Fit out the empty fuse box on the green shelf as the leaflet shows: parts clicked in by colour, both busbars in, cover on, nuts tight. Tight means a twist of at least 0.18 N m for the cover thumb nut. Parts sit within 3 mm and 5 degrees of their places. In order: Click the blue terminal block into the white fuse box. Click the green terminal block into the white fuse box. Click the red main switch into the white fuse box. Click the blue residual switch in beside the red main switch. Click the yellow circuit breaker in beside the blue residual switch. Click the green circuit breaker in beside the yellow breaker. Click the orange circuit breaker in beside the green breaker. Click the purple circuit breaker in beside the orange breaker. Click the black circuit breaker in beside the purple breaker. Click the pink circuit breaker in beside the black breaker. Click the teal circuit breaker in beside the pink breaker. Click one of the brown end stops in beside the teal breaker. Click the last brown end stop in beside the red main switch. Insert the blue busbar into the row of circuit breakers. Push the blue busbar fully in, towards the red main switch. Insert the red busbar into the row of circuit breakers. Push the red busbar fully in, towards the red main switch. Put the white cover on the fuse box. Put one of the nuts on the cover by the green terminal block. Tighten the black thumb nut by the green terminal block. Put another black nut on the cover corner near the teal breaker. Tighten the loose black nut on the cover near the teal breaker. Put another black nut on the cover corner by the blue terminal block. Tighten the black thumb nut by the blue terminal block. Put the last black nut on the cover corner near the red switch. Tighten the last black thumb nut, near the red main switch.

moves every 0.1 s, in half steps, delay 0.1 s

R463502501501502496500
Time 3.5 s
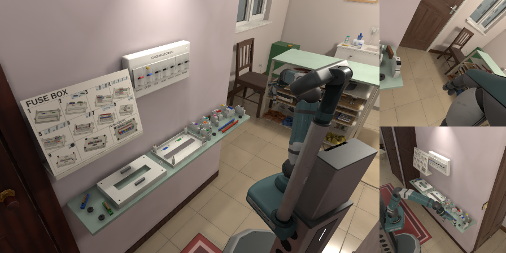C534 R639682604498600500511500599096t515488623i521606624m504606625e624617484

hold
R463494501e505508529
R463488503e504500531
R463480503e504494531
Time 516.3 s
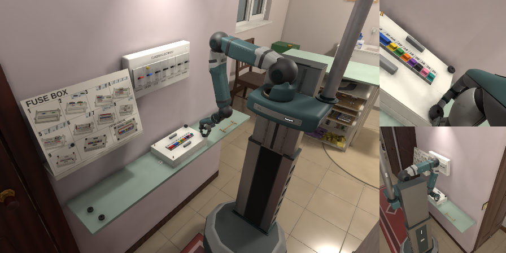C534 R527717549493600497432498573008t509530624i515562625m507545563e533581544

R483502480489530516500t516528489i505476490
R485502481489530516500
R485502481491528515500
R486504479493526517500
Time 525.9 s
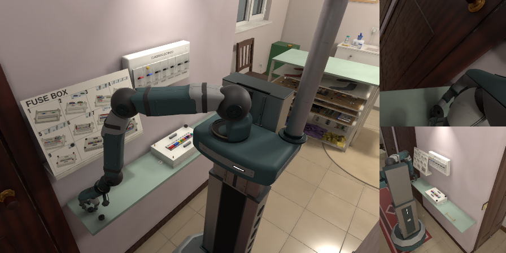C534 R394732423491600501401491505012t515527624i515564626m506543574e451599423

Rt501514496m500500497
Rt502515496m500500497
Ri502487496m500500497
Rm500500497
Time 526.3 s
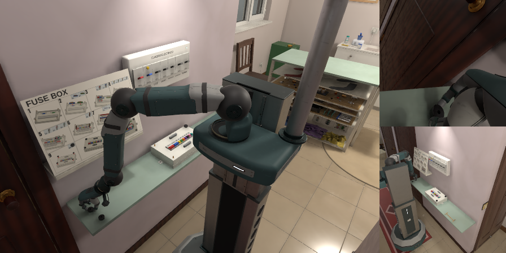C534 R394732423491600501401491505010t515528624i515562624m506544570e451599423

Rm500500497
hold
Rm500500497
R502494502
R507480507500502500500m500500497
R518472522500506500500
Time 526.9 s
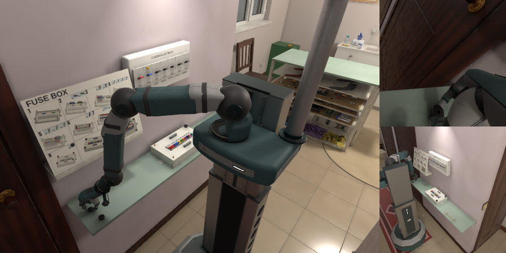C534 R394732423491600501401491505010t515528624i515562625m506544565e451598423

R537474542500510500500
R551480561500512500500m500501499
R560484571500516500500
R565486574500518500500
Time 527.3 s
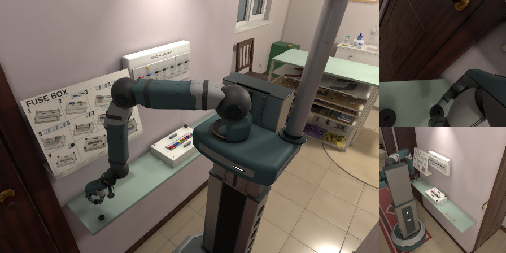C534 R401726431491600501401491511010t515528624i515562625m506544563e451591428

R565486576500518498500
R564486578502518498500
R564486578502520500500
R563488575500520500500
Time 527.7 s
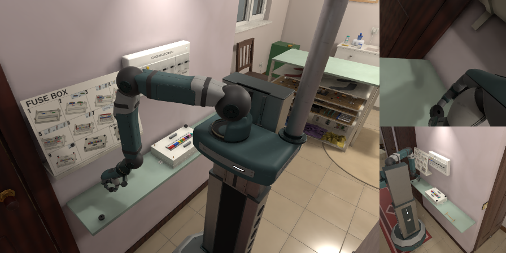C534 R415722446491600503403491524010t515528624i515562625m506545563e453586440

R560490571500520498500
R545494553500514498500
R521498527
R506502509
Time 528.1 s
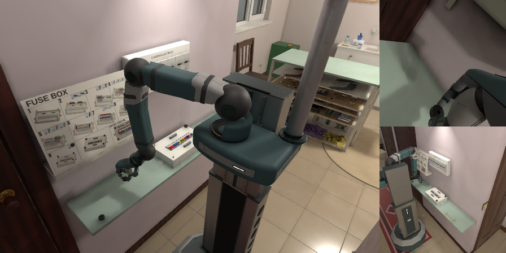C534 R427720459492600504408491537010t515528624i515562625m506545563e457583450

hold
R500502502500500500500
hold
B499500500
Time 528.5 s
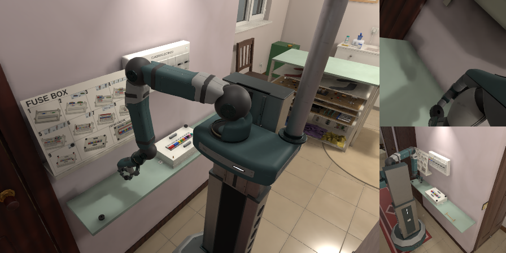C534 R428720460492600504408491538010t515528624i515562625m506545563e458583451

B490500500
B475500499
B461500499
B454500499
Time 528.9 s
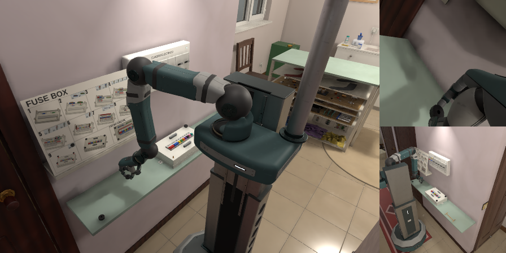C534 R430720463493600505408491538010t515528624i515562625m506545563e461583455

B455500499
B465500498
B481500499
hold
